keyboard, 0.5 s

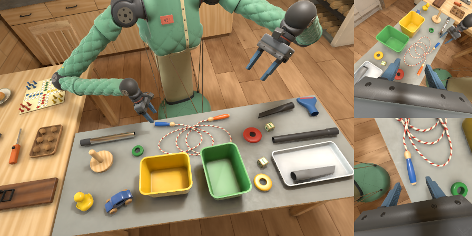R -235 833 625, 36 91 -19, -9 -17 -98, 65. L 232 523 561, -57 76 -32, -49 1 87, 65. Camera 915, -10 81 58, 99 12 0

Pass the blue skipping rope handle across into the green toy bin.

R> d9 f53 s6 x27
